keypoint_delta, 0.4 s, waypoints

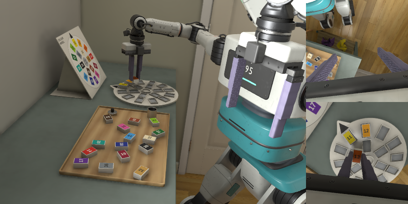R -49 472 1304, 0 100 0, 86 1 51, 26. L 236 266 554, 0 100 0, 41 0 -91, 128. Base. Camera 551, 3 41 91, 100 -8 0

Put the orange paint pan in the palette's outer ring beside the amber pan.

R523507589502501510501500490 L500500500 B500500500
